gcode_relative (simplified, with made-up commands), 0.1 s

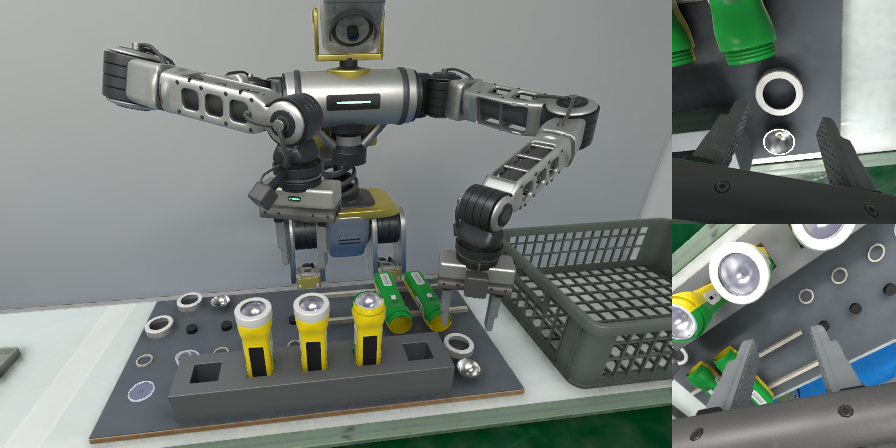R 451 -132 219, 0 1 -100, -35 -94 -1, 47. L 473 138 84, 0 1 -100, 35 94 0, 61. Base. Camera 957 -138 520, -89 10 -44, 12 99 -2

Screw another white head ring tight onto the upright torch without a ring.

T1 G91 G1 X-15.8 Y-21.7 Z0.3
T2 G91 G1 X-1.0 Y-1.5 Z-6.6
